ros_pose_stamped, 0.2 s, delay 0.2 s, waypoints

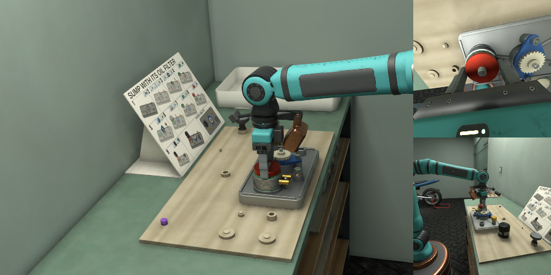R 597 -141 104, 0 0 -100, -5 -100 0, 69. Camera 385 1150 788, 25 -88 -41, -97 -23 -10
pose: {position: {x: 0.5971, y: -0.1412, z: 0.1045}, orientation: {x: 1.000, y: -0.025, z: 0.001, w: 0.001}}
gripper: {position: 0.0690}

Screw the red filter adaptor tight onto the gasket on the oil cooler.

pose: {position: {x: 0.5975, y: -0.1417, z: 0.1051}, orientation: {x: 0.986, y: 0.165, z: 0.001, w: 0.000}}
gripper: {position: 0.0800}
